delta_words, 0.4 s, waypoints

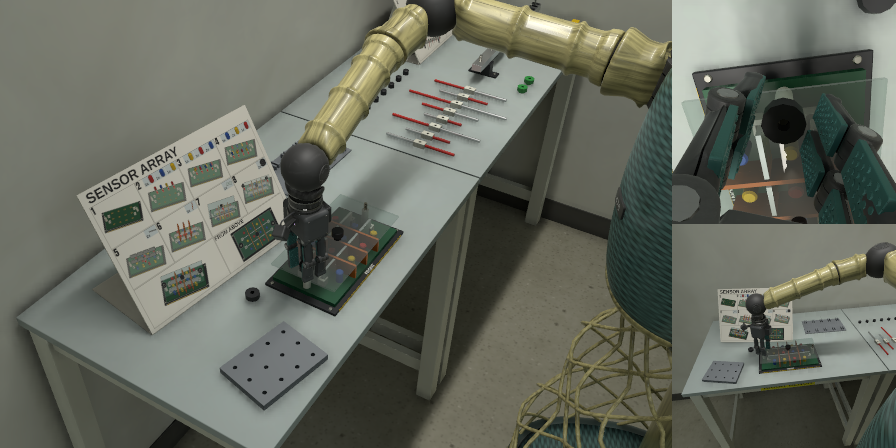R -46 977 1055, 0 100 -1, -57 1 82, 39. Camera 1058, 1 64 77, 100 -1 0

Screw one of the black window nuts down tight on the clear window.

R right 0 ccw 1 close 39
